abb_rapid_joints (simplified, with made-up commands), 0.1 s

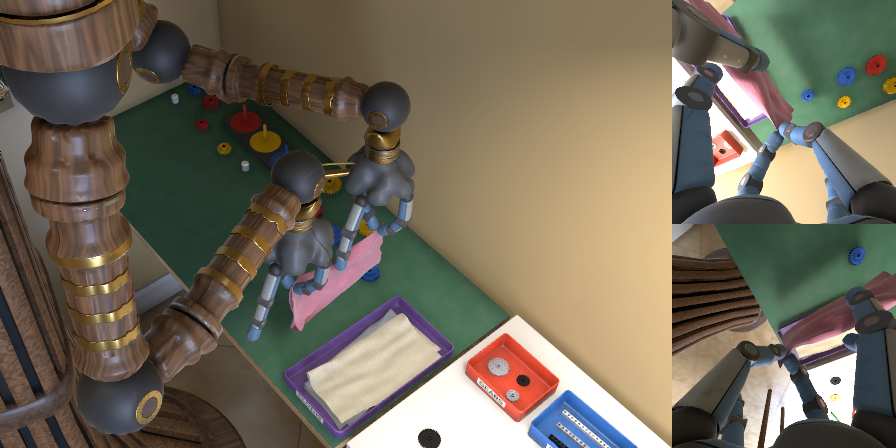R joints -61 -21 30 120 14 -100 91, 379 -117 1029, -1 6 -100, 57 -82 -5, 0, tips 0 -9 177, 115 0 177, 0 10 177, -123 0 175. L joints 14 23 -60 86 22 -96 -12, 573 -47 1028, -1 -3 -100, -52 85 -2, 0, tips 0 4 177, 115 0 177, 0 -15 177, -116 0 177. Torso joints 723. Base. Camera 21 -1018 2297, 29 59 -75, 91 -41 3
T_ROB_R: MoveAbsJ [-61.1,-21.1,29.9,120.0,13.5,-100.0,91.0], v10, fine, tool0;
T_ROB_R: g_MoveTo 0.0;
T_ROB_R: Set_thumb [0.0,-8.8,177.2];
T_ROB_R: Set_index [115.4,-0.1,177.1];
T_ROB_R: Set_middle [0.5,10.3,177.5];
T_ROB_R: Set_ring [-122.8,0.0,174.8];
T_ROB_L: MoveAbsJ [14.2,23.0,-60.1,85.8,21.7,-96.3,-11.9], v10, fine, tool0;
T_ROB_L: g_MoveTo 0.0;
T_ROB_L: Set_thumb [0.0,3.6,177.2];
T_ROB_L: Set_index [115.4,0.0,177.0];
T_ROB_L: Set_middle [-0.3,-14.8,176.8];
T_ROB_L: Set_ring [-115.6,0.1,176.9];
Set_torso [723.2];
Set_base [0.0,0.0,0.0];

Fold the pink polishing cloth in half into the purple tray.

T_ROB_R: MoveAbsJ [-59.4,-21.5,32.1,121.0,14.6,-101.1,88.7], v200, fine, tool0;
T_ROB_R: Set_thumb [0.0,0.3,172.0];
T_ROB_R: Set_index [115.4,-0.1,177.3];
T_ROB_R: Set_middle [0.2,-4.5,168.2];
T_ROB_R: Set_ring [-128.9,0.0,170.2];
T_ROB_L: MoveAbsJ [9.5,26.0,-58.6,83.2,24.1,-95.5,-9.7], v200, fine, tool0;
T_ROB_L: Set_thumb [0.0,-6.9,170.8];
T_ROB_L: Set_index [115.1,0.0,176.6];
T_ROB_L: Set_middle [-0.1,0.8,167.8];
T_ROB_L: Set_ring [-115.3,0.1,177.0];
